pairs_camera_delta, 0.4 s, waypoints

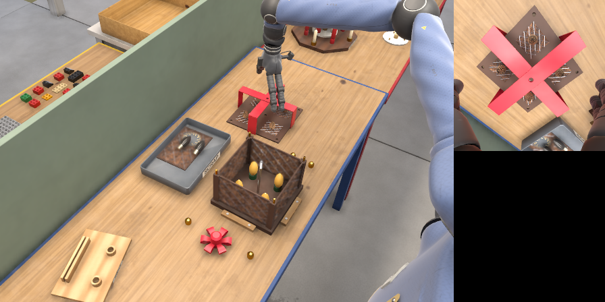R 156 -230 1667, -2 70 72, 24 70 -67, 152, tips 0 -116 160, 15 115 163, -15 115 162. Base. Camera 1161, 2 -70 -72

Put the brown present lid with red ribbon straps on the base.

position x=-1 y=+28 z=+29 thumb thumb_x=+0 thumb_y=+8 thumb_z=+6 index index_x=+0 index_y=-8 index_z=+5 middle middle_x=+0 middle_y=-8 middle_z=+5 | base forward=+0 left=+1 turn_left=+0.0
